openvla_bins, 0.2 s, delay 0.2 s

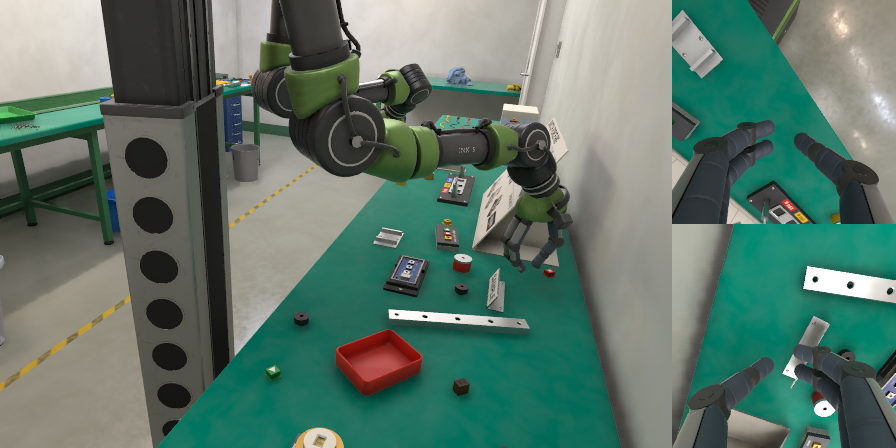R 362 69 881, -5 91 41, -98 3 -18, 20, tips 0 -19 145, 12 18 146, -12 18 147. L 139 -159 1272, -5 91 41, -48 -38 79, 20, tips 0 19 146, 12 -18 147, -12 -18 147. Base. Camera 490, 5 -91 -40

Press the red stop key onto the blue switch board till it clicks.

127 128 128 128 128 128 42 128 128 128 128 128 128 128 128 128 127 128 128 127 128 128 41 128 128 128 128 128 128 128 128 128 128 129 128
